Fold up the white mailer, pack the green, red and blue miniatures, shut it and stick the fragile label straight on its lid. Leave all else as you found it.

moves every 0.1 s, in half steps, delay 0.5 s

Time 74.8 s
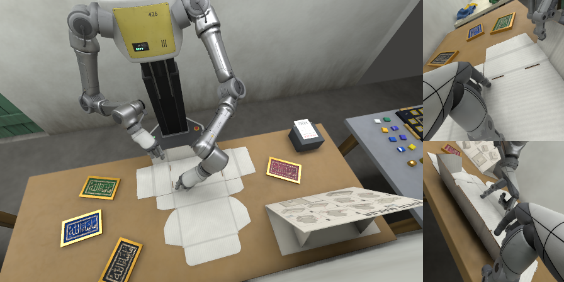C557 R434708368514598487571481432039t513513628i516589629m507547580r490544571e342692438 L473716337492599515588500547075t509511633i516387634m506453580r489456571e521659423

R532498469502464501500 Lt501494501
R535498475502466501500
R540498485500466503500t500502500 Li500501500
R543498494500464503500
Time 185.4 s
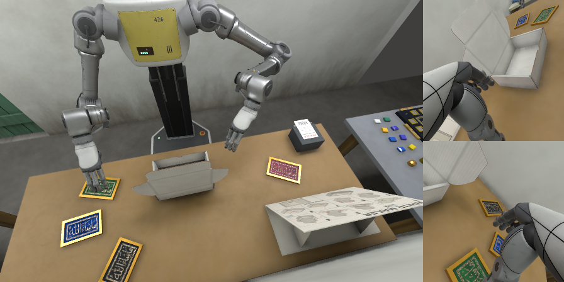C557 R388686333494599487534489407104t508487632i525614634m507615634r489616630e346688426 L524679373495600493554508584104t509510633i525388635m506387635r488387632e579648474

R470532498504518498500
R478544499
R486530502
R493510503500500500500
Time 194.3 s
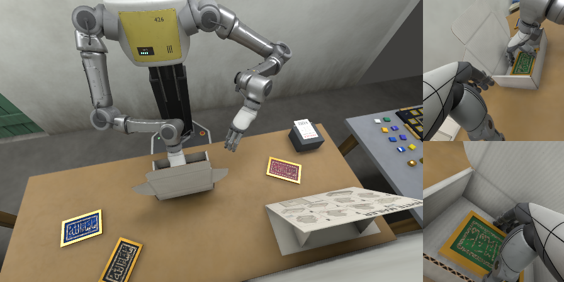C557 R467715344501600498521498402104t509489633i525614634m507615634r489615630e377677400 L523678373495600493554508584104t509510633i525388635m506387635r488387632e579648474

R498400503e514470466
R499406502
R499422502
R499454502
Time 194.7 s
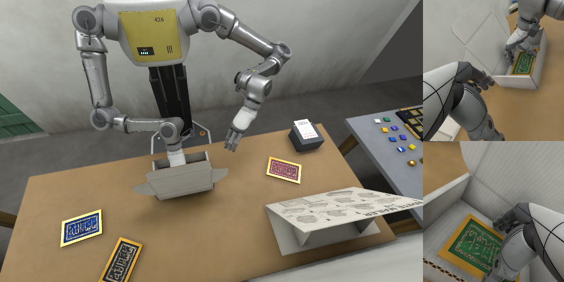C557 R467710344501600498521498402104t509489633i525613635m507613635r489613631e378677399 L523678373495600493554508584104t509510633i525388635m506387635r488387632e579648474

hold
R496496502
hold
B500499500
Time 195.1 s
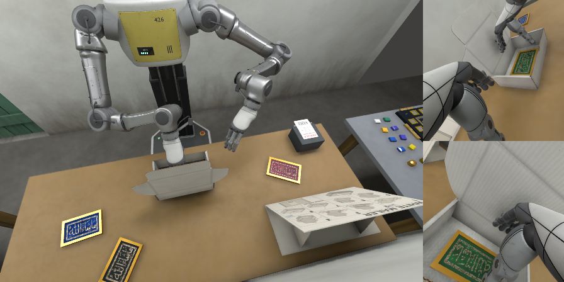C557 R466690344501600498521498402104t509489633i525613635m507613635r489613631e380672393 L523678373495600493554508584104t509510633i525388635m506387635r488387632e579648474

B498490504
B496476511
R492498504500500500500 B494462516
R486496502 B494457518
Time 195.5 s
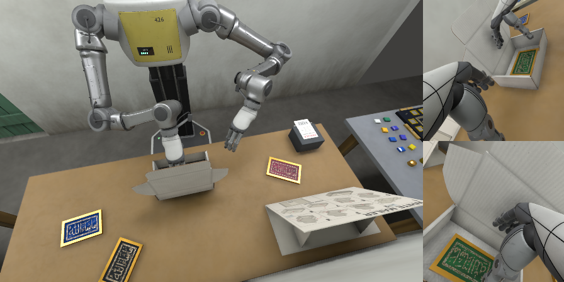C557 R466686344501600498521498402104t509489633i525613635m507613635r489613631e381670392 L523678373495600493554508584104t509510633i525388635m506387635r488387632e579648474

B494461516
B496473511
hold
hold
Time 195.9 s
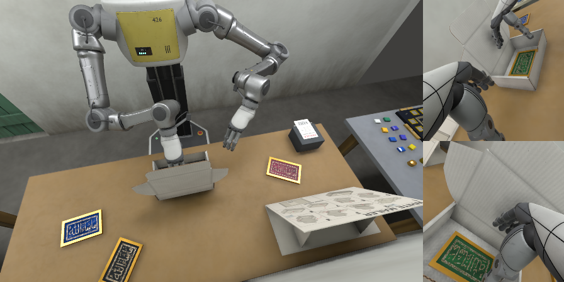C557 R464687345500600498523498403104t509489633i525613635m507613635r489613631e377670391 L520679375495600493552509585104t509510633i525388635m506387635r488387632e574648476

hold
hold
hold
hold
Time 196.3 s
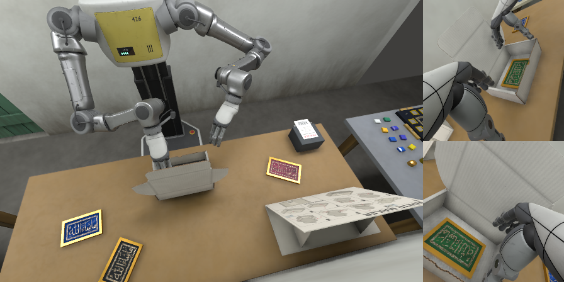C557 R452686347501600498527498404104t509489633i525613635m507613635r489613631e366670388 L507678379497600493549508587104t509510633i525388635m506387635r488387632e558648483

hold
hold
hold
hold
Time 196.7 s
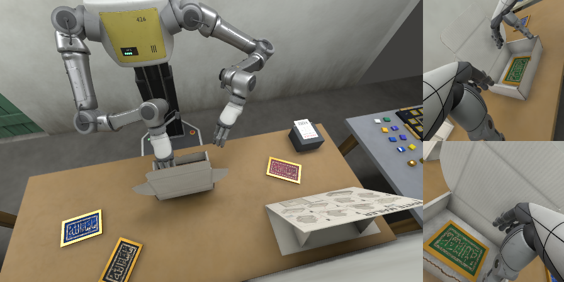C557 R455687347500600498527498404104t509489633i525613635m507613635r489613631e367670388 L510679379496600493549509587104t509510633i525388635m506387635r488387632e559648483

Li500499500
Lt499505498i500492497m500497498r500499499
Lt498515493i500487493m500488493r500492496
Lt497523488i500476482m500482488r500481488
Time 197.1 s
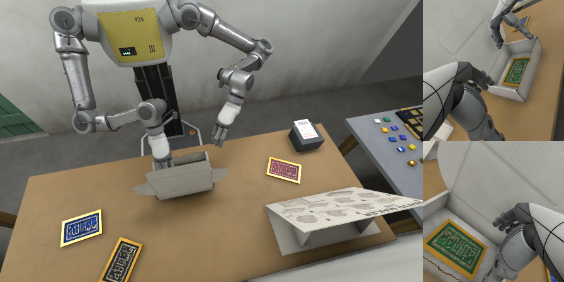C557 R454686347500600498527498404104t509489633i525613635m507613635r489613631e366670388 L509678379496600493549508587104t509510633i525388635m506387635r488387632e558648483

Lt498523485i500476479m500476482r500473481
Lt499515489m500484487r500480484
Lm500490491r501491491
Lt500504496i500497497m500494494r500495494
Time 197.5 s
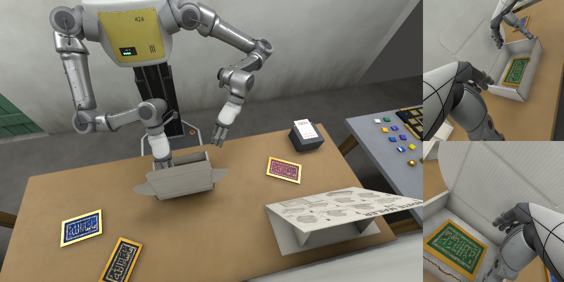C557 R454686347500600498527498404104t509489633i525613635m507613635r489613631e366670388 L509678379496600493549508587104t509512632i525384633m506386634r488387631e558648483

Lm500496496
hold
R486496502 L511500498t500499500i500503503m500504504r500505505
R460492501498496499500 L538502488501496498500t501495503i500507506m500508508r500509509
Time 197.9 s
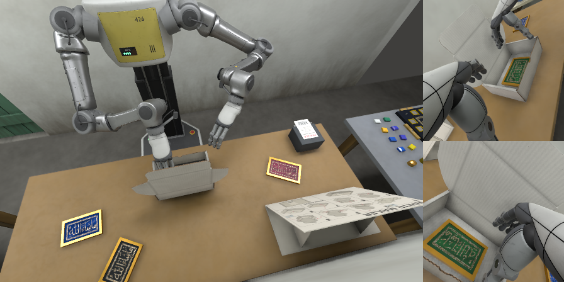C557 R454686347500600498527498404104t509489633i525613635m507613635r489613631e366670388 L509678379496600493549508587104t506537617i525359613m507362617r488360613e558648483

R436490501498492499500 L565506477501492498500t501492507i500510509m500511510r500512511
R416486501497490498500 L584508471501492498500t501489510i500511510m500512510r500512510
R406484502497490498500e408500506 L594508468503492500500t501488508i500511509m500512509r500511508
R404484501497490500500 L596508468503490500500t501489506i500511509m500512509r500511508
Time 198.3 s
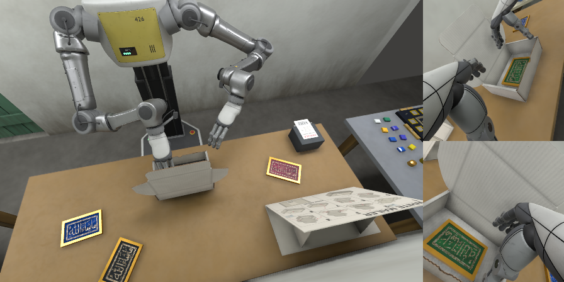C557 R454686347500600498527498404104t509489633i525613635m507613635r489613631e366670388 L509678379496600493549508587104t506539615i525358612m507357612r488357609e558648483

R404484501497490500500 L599510467502490497500t501490504i500511508m500511508r500511507
R404486501498490499500 L601510469501490496500i500511507m500507504r500505503
R406486502498490499500 L598508469502490497500i500506504m500505503r500505503
R410486502498490499500e407480524 L596508468502490497500t500497501i500505503m500503502r500503502
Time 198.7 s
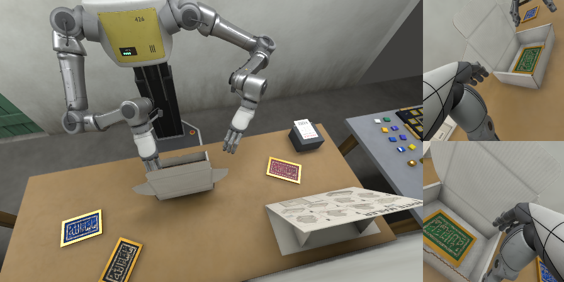C557 R439684347502600496533496406104t509489633i525613635m507613635r489613631e353672390 L525681373497600494545507589104t506529624i525369622m507370624r489371621e560644483

R418486501498492499500e415476523 L596510468502490497500i500501500m500501500
R433488501498494499500 L598510466501490498500t500495501i500507502m500504501
R453492501498496499500 L596514468501490498500t500499500i500501500m500501500
L587524471501492496500t500498502
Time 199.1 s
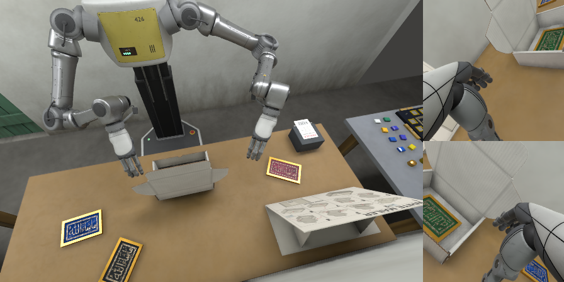C557 R418681347503600494540493409104t509489633i525613635m507613635r489613631e332671393 L548683366498600496538505592104t508518629i525382632m506382633r489382628e562640479

R494498501 L567534479501494496500t500495502i500501500m500500499
L540544489t500485503i500507502m500503500
L515540496t500497501i500499500m500500501
L500518500t500503499m500499501
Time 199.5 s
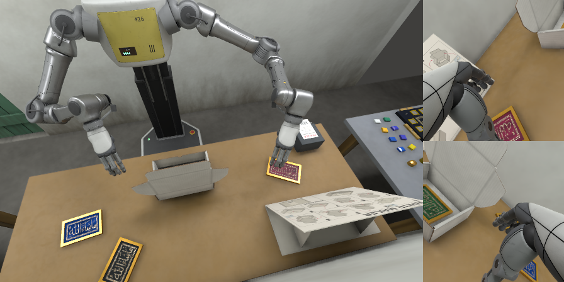C557 R403678347504600492545491411104t509489633i525613635m507613635r489613631e313667399 L569686358498600497531503595104t508514630i525387634m506385634r489384631e562639469

L496502502
hold
hold
hold
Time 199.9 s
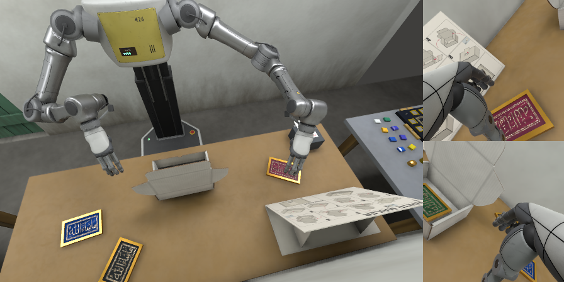C557 R402678347504600492546491411104t509489633i525613635m507613635r489613631e311666401 L583694354498600498528502596100t509505634i525390635m506387634r489385631e559640459

hold
R494500501 L496496499
hold
hold
L498496503
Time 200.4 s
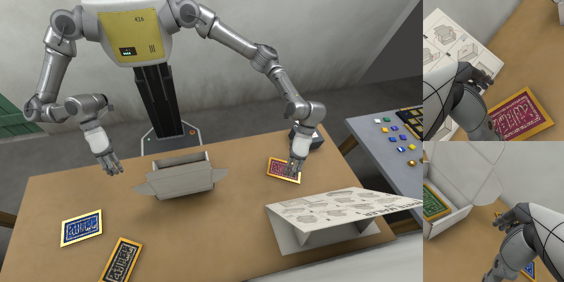C557 R401678347504600492545491411104t509489633i525613635m507613635r489613631e311666401 L583696354500600498528502596104t508512632i525385634m506386635r489385631e558641459

hold
L499500502t500498501i500501501m500501501r500502501
L497524500t500496501m500501500
L497550500500504500500t500492502i500504501m500503500
L497566500t500499500i500501500m500501500
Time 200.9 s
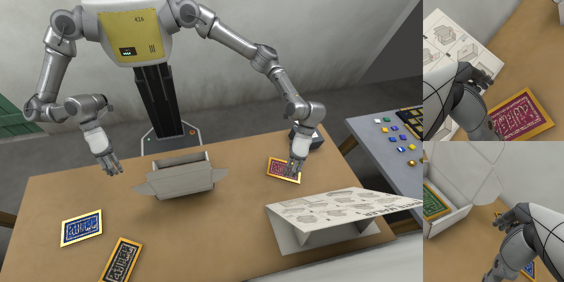C557 R401679347504600492545491411104t509489633i525613635m507613635r489613631e310666401 L582696353500600498528502596104t508512632i525385634m506386635r489385631e558641458

L498568499500502500500t500502499
L499558502
L496540502
L496520502t500501500
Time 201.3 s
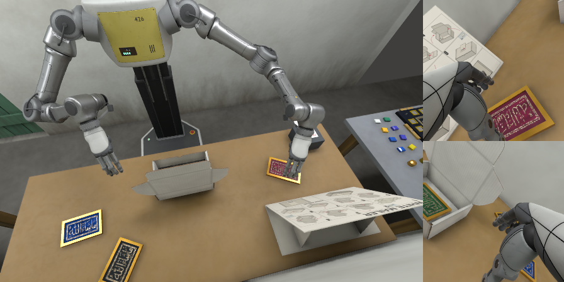C557 R401678347504600492545491411104t509489633i525613635m507613635r489613631e310666401 L583700353499600498528502596104t509510633i525386634m506386635r489386631e558642458

hold
hold
Lt501494501m500501500r500502500
Lt501491501i500503501m500504500r500505500
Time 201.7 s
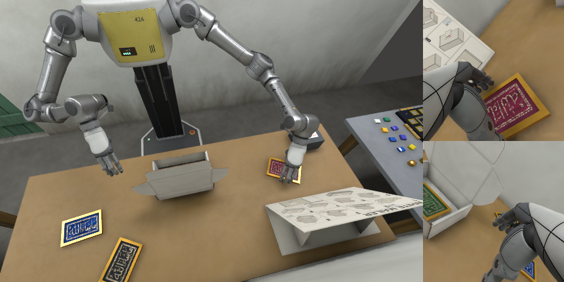C557 R401679346504600492545491411104t509489633i525613635m507613635r489613631e310666401 L583714353499600498530502595104t509510633i525387634m506387635r489386631e554648454

Lt502489501i500507501m500508500r500508500
Lt501494500i500510501m500510500r500510500
Lt500499500i500509500m500501500r500499500
Lt501488501i500504501m500502500r500501500
Lt501475502i499508503m500504501r500502500
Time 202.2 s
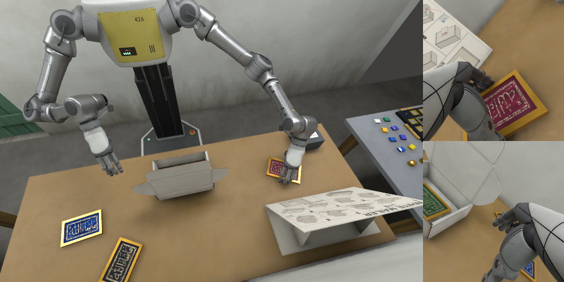C557 R401679347504600492545491411104t509489633i525613635m507613635r489613631e310666401 L583716353499600498530502595104t509510633i525387634m506387635r489387632e553649453

Lt502464500i499515503m500509501r500504501
Lt502467500i499517503r500505501
Lt501469499i499518502m500511500r500506501
Lt501469499r500505501
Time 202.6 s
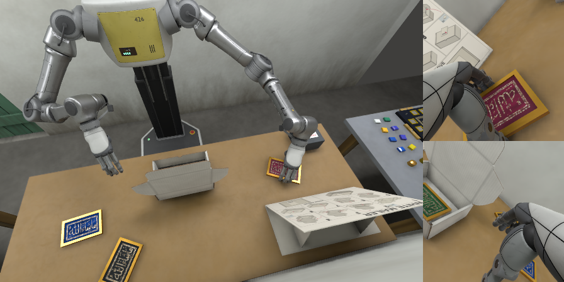C557 R401679347504600492545491411104t509489633i525613635m507613635r489613631e310666401 L583716353499600498530502595094t510504633i525394635m506393635r489393631e553649453

Lt501469499
Lt501468499
L499494502t501468499
L499468502t501468499
L496436502t501468499
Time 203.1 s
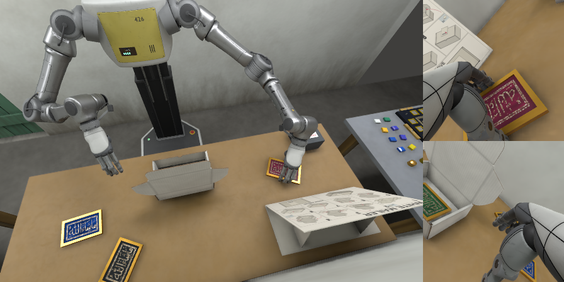C557 R401679347504600492545491411104t509489633i525613635m507613635r489613631e310666401 L583716353499600498530502595092t510501634i525393635m506392635r489392631e553649453

L497410505500492500500t501468499
L496396512500484500500t501468499
L492400531500482500500t501468499
L481418551500482500500t501468499
R499498502 L450452553500482500500t501468499
L419482541500482500500t501468499
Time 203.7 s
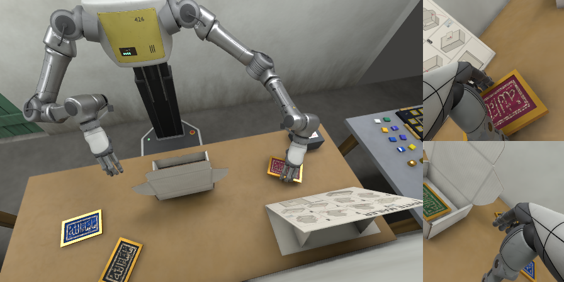C557 R401679346504600492545491411104t509489633i525613635m507613635r489613631e310666401 L583709353499600498530502595092t510501634i525393635m506392635r489392632e555647455

L400496520500482503500t501468499
L390500500500482503500t501468499
L388500489500480500500t501468499
L387498486500480500500t501468499
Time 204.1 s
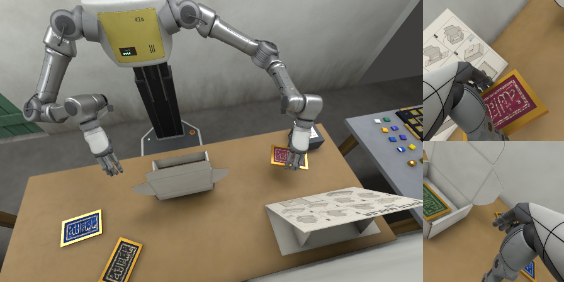C557 R401679347504600492545491411104t509489633i525613635m507613635r489613631e310666401 L581689359500600498517502598092t510501634i525393635m506392635r489392632e561640468

L390498486500482503500t501468499
L391498484500482503500t501468499
L392498480500482500500t501468499
L390498478500482500500t501468499
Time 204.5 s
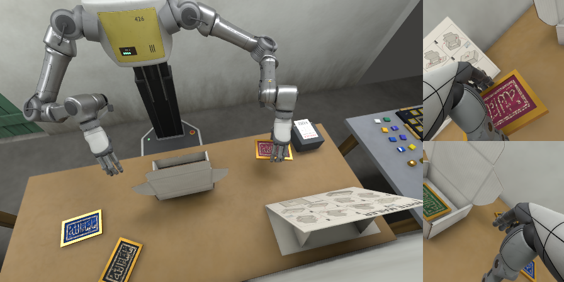C557 R401678347504600492545491411104t509489633i525613635m507613635r489613631e310666401 L561687364500600498503502600092t510501634i525393635m506392635r489392632e560643477

L390496478500488500500t501468499
L390496478500494500500t501468499
L392498480t501468499
L392498480t500468499
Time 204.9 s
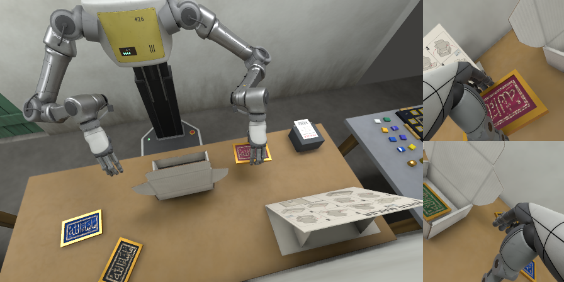C557 R401678346504600492545491411104t509489633i525613635m507613635r489613631e311666401 L537687360500600498488502599092t510501634i525393635m506392635r489392632e554654471

L392498480t500468499
L393498478t500468499
L395498479t500468499
L393500481t500468499
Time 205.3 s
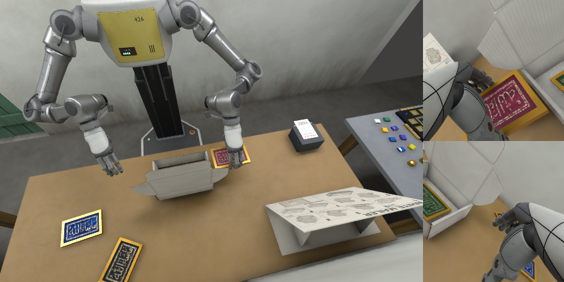C557 R401679346504600492545491411104t509489633i525613635m507613635r489613631e311666401 L514687355501600498478502598092t510501634i525393635m507392635r489392632e544664458

L402510479t500468499
L415522481t500468499e444510458
L444536485t500468499
L475544490t500468499
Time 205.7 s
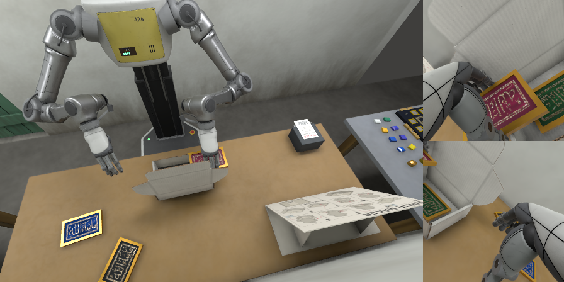C557 R401679346504600492545491411104t509489633i525613635m507613635r489613631e311666401 L490687350501600498478502597092t510501634i525393635m507392635r489392632e531671444

L495532497t500468499
Lt500468499r501505501
Lt500468499
Lt500468499
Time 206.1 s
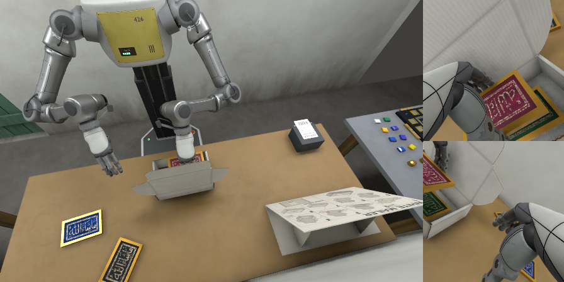C557 R401679346504600492545491411104t509489633i525613635m507613635r489613631e311666401 L469690346501600499478502598092t510501634i525393635m507392635r489392632e517674433

Lt500468499r500504501
Lt500468499
L503498502t500468499
L505498503t500468499
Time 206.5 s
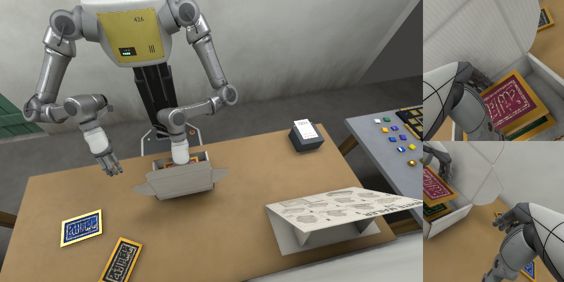C557 R401678346504600492545491411104t509489633i525613635m507613635r489613631e311666401 L465696344501600499478502598092t510501634i525393635m507392635r489392632e514676433

Lt500468499
Lt500468499
Lt500468499
Lt500468499
L499510502t500468499
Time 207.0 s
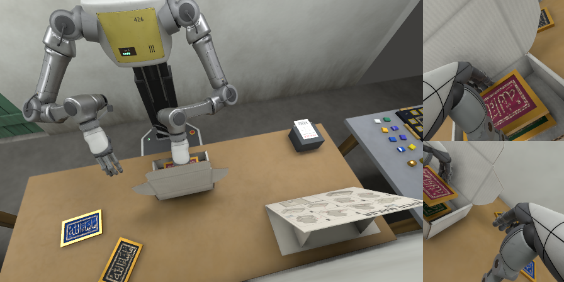C557 R401679346504600492545491411104t509489633i525613635m507613635r489613631e310666401 L466696344500600498478502598092t510501634i525393635m507392635r489392632e514676433

L498532503t500468499
L498548503t500468499
L498552503t500468499
L498546503t500468499
L498538503t500468499
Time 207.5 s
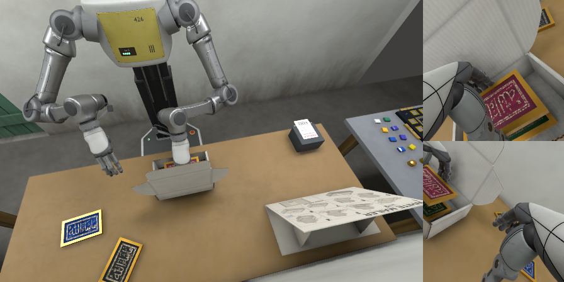C557 R401679346504600492545491411104t509489633i525613635m507613635r489613631e311666401 L466696344500600498478502598092t510501634i525393635m507392635r489392632e514676434

L499524502t500468499
Lt500468499
L500500503t500468499
Lt500468499e506494495
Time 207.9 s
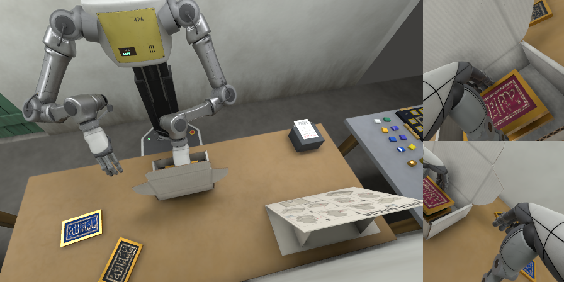C557 R401679346504600492545491411104t509489633i525613635m507613635r489613631e311666401 L465707344501600499478501598092t510501634i525393635m507392635r489392632e513679437

Lt500468499
Lt500468499
Lt500482501i499509502m500506501r500502500
Lt500498500i500501500m500501500r500501500
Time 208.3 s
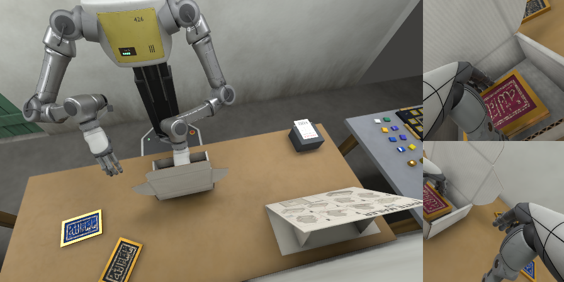C557 R401679346504600492545491411104t509489633i525613635m507613635r489613631e311666401 L465712344500600498478502598092t510501634i525393635m507392635r489392632e512680439

Lt500501500i500499500m500499500r500499500
hold
Lt500500501i500499500m500499500r500498500
Li500499500m500499500
Lt499503500i500496499m500495499r500495499
Lt499507499i500495499m500494499r500494498
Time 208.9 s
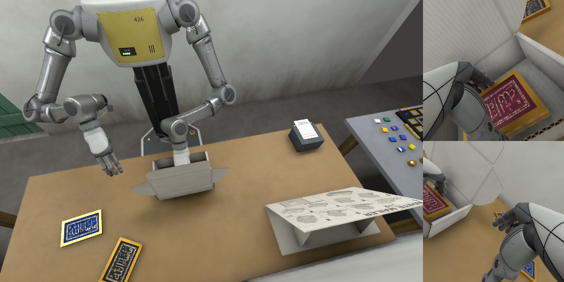C557 R401679346504600492545491411104t509489633i525613635m507613635r489613631e311666401 L465712344500600498478502598094t510502634i525392635m507392635r489391632e513680439

Lm500496499r500496498
Li499500500m500499500r500499500
Li499502501m500502501r500501501
Lt500499500r500502501
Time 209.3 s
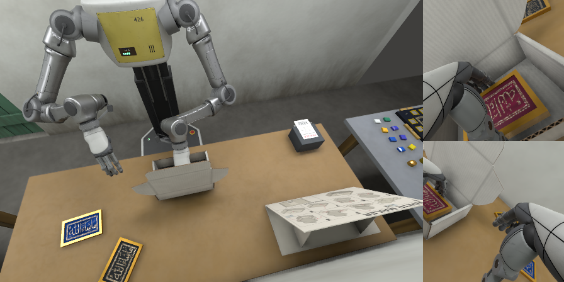C557 R401679346504600492545491411104t509489633i525613635m507613635r489613631e311666401 L465712344500600498478502598097t510504634i525390635m507390635r489390632e513680439

R493500490t500498499i500502499m500502499r500502499 L500484503
R478504465502502501500 L500454503
R464508440502504501500 L502424501
R455510422502506501500 L502404501
R449512412502506501500 L518404506500502500500
